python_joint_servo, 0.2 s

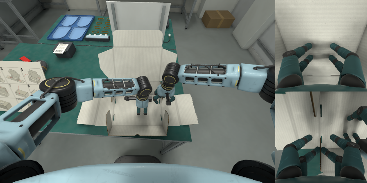R joints 82 38 -108 100 77 -68 -23, 449 -138 79, 3 0 -100, 1 100 0, 44, tips 18 -30 131, 19 30 131, -19 5 128, -19 -9 129. L joints 65 8 -99 76 68 -73 -107, 422 -24 17, -1 0 -100, 100 -1 -1, 44, tips 19 30 131, 19 -30 131, -19 -30 131, -19 30 131. Torso joints 722. Base. Head 0 57. Camera 123 0 659, 54 0 -84, 0 -100 0
right.servo_j([1.423, 0.657, -1.890, 1.749, 1.337, -1.179, -0.403])
right.gripper.move(0.044)
right.move_thumb(0.018, -0.030, 0.131)
right.move_index(0.019, 0.030, 0.131)
right.move_middle(-0.019, 0.005, 0.128)
right.move_ring(-0.019, -0.009, 0.129)
left.servo_j([1.132, 0.133, -1.733, 1.328, 1.187, -1.271, -1.863])
left.gripper.move(0.044)
left.move_thumb(0.019, 0.030, 0.131)
left.move_index(0.019, -0.030, 0.131)
left.move_middle(-0.019, -0.030, 0.131)
left.move_ring(-0.019, 0.030, 0.131)
torso.move(0.722)
base.move(0.000, 0.000, 0.000)
head.move(0.000, 0.993)

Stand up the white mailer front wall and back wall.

right.servo_j([1.374, 0.662, -1.919, 1.776, 1.295, -1.149, -0.363])
right.move_thumb(0.019, -0.030, 0.131)
right.move_index(0.019, 0.031, 0.131)
right.move_middle(-0.019, -0.006, 0.122)
right.move_ring(-0.019, 0.002, 0.125)
left.servo_j([1.120, 0.124, -1.745, 1.309, 1.176, -1.260, -1.860])
left.gripper.move(0.029)
left.move_index(0.019, -0.026, 0.131)
left.move_middle(-0.019, -0.030, 0.132)
left.move_ring(-0.019, 0.024, 0.130)
